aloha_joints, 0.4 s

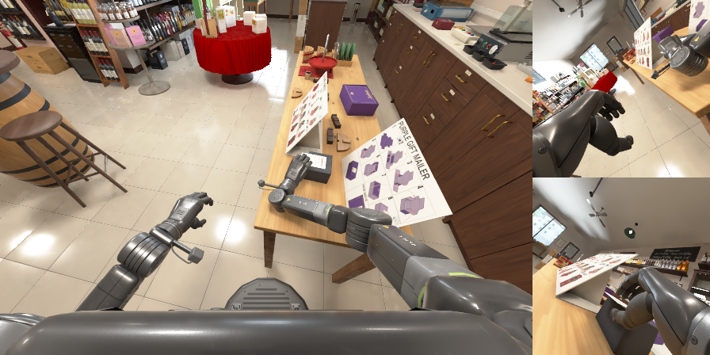R joints 45 9 -86 56 -46 -89 116, 609 -150 879, 74 -45 -50, 43 -25 87, 27, tips 15 25 125, 21 67 125, 4 68 125, -12 69 121, -28 70 109. L joints -24 36 -9 140 6 -46 24, 340 200 933, 41 -11 -91, -88 23 -42, 45, tips 15 -17 124, 21 -77 125, 4 -77 125, -13 -77 122, -28 -79 109. Torso joints 379. Base. Head 0 52. Camera 66 1 1464, 62 0 -78, 0 -100 0
[-0.424, 0.624, -0.151, 2.439, 0.111, -0.801, 0.427, 0.46, 0.015, -0.017, 0.124, 0.021, -0.077, 0.125, 0.004, -0.077, 0.125, -0.013, -0.077, 0.122, -0.028, -0.079, 0.109, 0.787, 0.162, -1.495, 0.978, -0.804, -1.545, 2.033, 0.29, 0.015, 0.025, 0.125, 0.021, 0.067, 0.125, 0.004, 0.068, 0.125, -0.012, 0.069, 0.121, -0.028, 0.070, 0.109, 0.379, 0.000, 0.000, 0.000, 0.000, 0.900]

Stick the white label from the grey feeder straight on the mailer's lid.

[-0.424, 0.623, -0.152, 2.438, 0.111, -0.800, 0.427, 0.46, 0.015, -0.017, 0.124, 0.021, -0.077, 0.125, 0.004, -0.077, 0.125, -0.013, -0.077, 0.122, -0.029, -0.080, 0.109, 0.799, 0.153, -1.491, 0.931, -0.796, -1.513, 2.047, 0.29, 0.015, 0.025, 0.124, 0.021, 0.068, 0.125, 0.004, 0.068, 0.125, -0.012, 0.069, 0.121, -0.028, 0.071, 0.109, 0.379, 0.000, 0.000, 0.000, 0.001, 0.899]
